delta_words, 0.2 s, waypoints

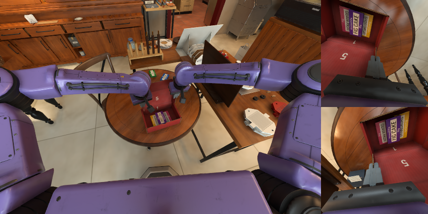R 85 479 420, -7 96 27, -97 0 -25, 2. L -101 478 355, -11 96 26, -92 0 -39, 2. Base. Head -4 55. Camera 659, 0 82 57, 100 0 0

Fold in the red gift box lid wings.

R right 15 away 8 tipnear 1 ccw 23 close 1 L left 16 near 3 cw 22 close 2 E500500
